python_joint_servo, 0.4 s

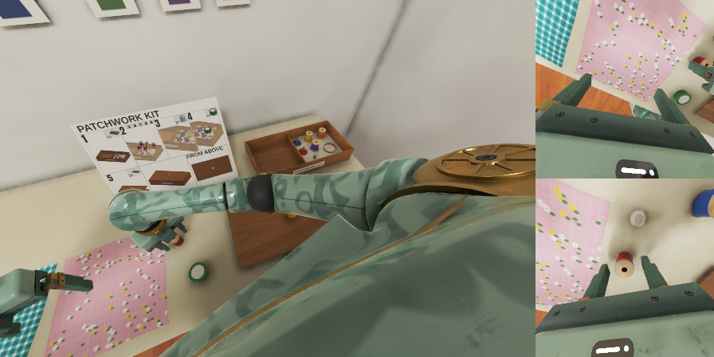R joints 54 -9 -69 67 78 -115 85, 428 91 35, 1 0 -100, 33 -95 1, 56. L joints 38 60 -37 126 116 -130 98, 372 304 159, 0 0 -100, 0 -100 0, 110. Torso joints 344. Base. Head -36 54. Camera 123 -42 590, 47 -34 -81, -59 -81 0
right.servo_j([0.939, -0.162, -1.203, 1.165, 1.367, -2.015, 1.486])
right.gripper.move(0.056)
left.servo_j([0.666, 1.047, -0.639, 2.194, 2.018, -2.277, 1.702])
left.gripper.move(0.110)
torso.move(0.344)
base.move(0.000, 0.000, 0.000)
head.move(-0.627, 0.951)

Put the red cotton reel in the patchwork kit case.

right.servo_j([0.939, -0.161, -1.203, 1.164, 1.368, -2.016, 1.486])
right.gripper.move(0.024)
